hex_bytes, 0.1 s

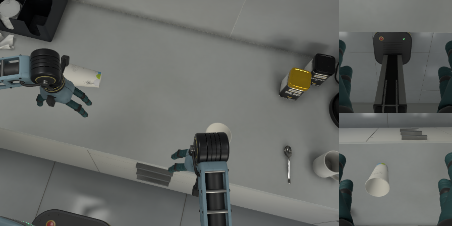R 143 978 202, 0 100 0, -97 0 23, 112, tips 19 -66 131, 19 66 131, -19 66 131, -19 -66 131. L -232 998 392, 0 100 0, 97 0 -22, 112, tips 19 66 131, 19 -66 131, -19 -66 131, -19 66 131. Camera 1283, 7 94 35, 100 -7 0

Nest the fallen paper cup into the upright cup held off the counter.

7FA7FE7FD7FF8007FE00080080D8008007F38008007F380080080D8008017FA7FA8008017FF0008007F380080080D80080080D8008007F3800
